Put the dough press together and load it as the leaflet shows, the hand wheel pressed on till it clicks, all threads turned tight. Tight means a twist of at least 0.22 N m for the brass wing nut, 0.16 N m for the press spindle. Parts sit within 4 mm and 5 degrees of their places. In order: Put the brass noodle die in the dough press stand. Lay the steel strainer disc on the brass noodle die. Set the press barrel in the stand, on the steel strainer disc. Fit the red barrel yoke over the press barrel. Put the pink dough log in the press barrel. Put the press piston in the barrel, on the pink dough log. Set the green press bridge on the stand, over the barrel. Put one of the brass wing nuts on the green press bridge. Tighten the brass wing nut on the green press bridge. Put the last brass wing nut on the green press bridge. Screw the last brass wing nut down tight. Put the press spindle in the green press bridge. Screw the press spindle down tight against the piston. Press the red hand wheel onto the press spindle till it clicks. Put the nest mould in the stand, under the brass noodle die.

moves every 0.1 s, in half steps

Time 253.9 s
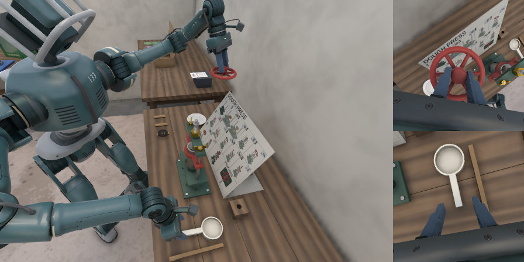C542 R496670312535594507521500402050e408597287 L532582434530593479444500417027e481576492

L451502398500506500500e521478460
L452504400
L452506400498504500500
L454512401498504500500
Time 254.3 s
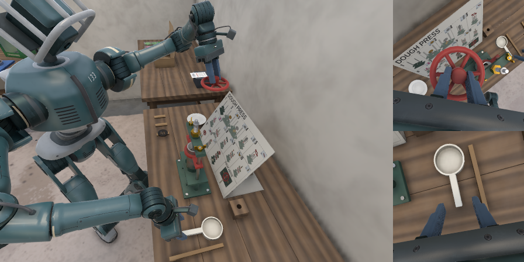C542 R496670312535594507521500402050e408597287 L520583410529593478441500419027e485572482

L454516400498506500500
L452518400500506500500
L452520402500504500500e517480434
L456522409500504500500
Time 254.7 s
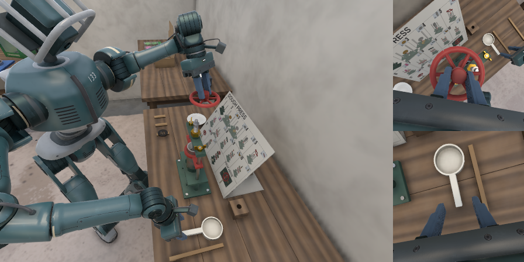C542 R496670312535594507521500402050e408597288 L512586392529593478439500421027e490568469

L463520423498504500500
L476522452
L488522479
L498514496
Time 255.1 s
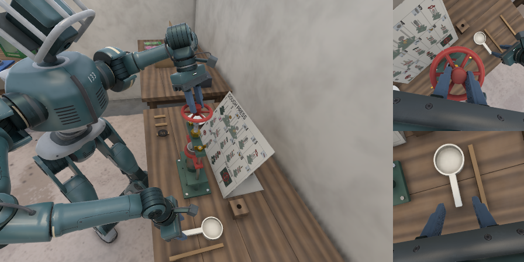C542 R496670312535594507521500402050e408597288 L505592378528593477437500422027e492567460

L500506500
hold
hold
L500510504
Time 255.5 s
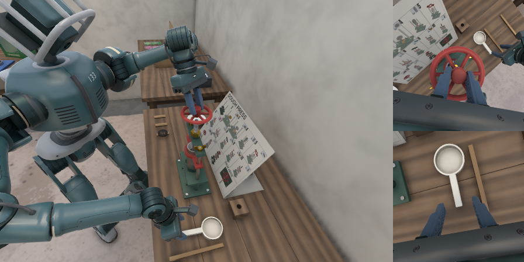C542 R496670312535594507521500402050e408597288 L505593378528593477437499422027e492568461

L502522506
L503528508502500500500
L500526506
L498524502
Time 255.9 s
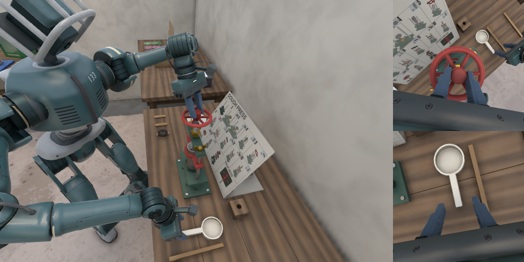C542 R496670312535594507521500402050e408597287 L506598379528593477437500422027e492570462

L500520500
L500518502
L500516502
hold
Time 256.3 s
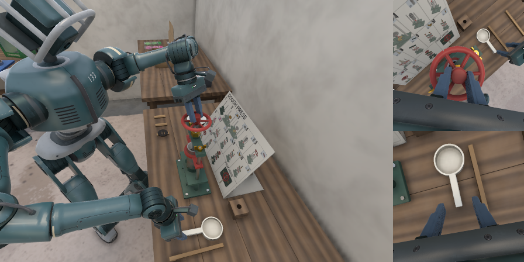C542 R496670312535594507521500402050e408597287 L506602379528593477437500422027e493572463

L500502500
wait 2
L500506500
L500512500
L500518500
